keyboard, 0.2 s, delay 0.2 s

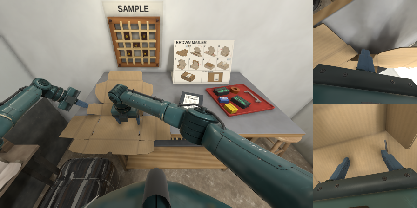R -140 484 402, 1 99 17, 100 0 -4, 85. L -369 452 483, 60 76 24, 42 -55 72, 0. Base. Head 0 42. Camera 1350, 0 67 74, 100 0 0

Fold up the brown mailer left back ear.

L> d30 r1 s4 i4 e6 j4
